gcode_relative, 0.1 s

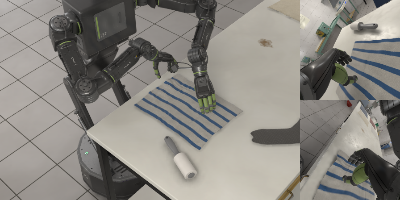R 343 106 103, 15 1 -99, -3 100 1, 50, tips 15 14 125, 21 79 125, 4 79 125, -12 80 122, -28 82 110. L 596 111 67, 18 6 -98, -81 57 -11, 49, tips 15 -15 124, 21 -79 125, 4 -79 125, -12 -80 122, -27 -82 109. Camera 1570 -860 1421, -59 42 -69, 62 78 -6

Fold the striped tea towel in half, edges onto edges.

T1 G91 G1 X-2.1 Y21.0 Z-6.5 A0.1 B-0.7 C0.2 S49.5
T2 G91 G1 X4.2 Y11.4 Z0.8 A0.7 B-0.6 C-3.8 S49.9
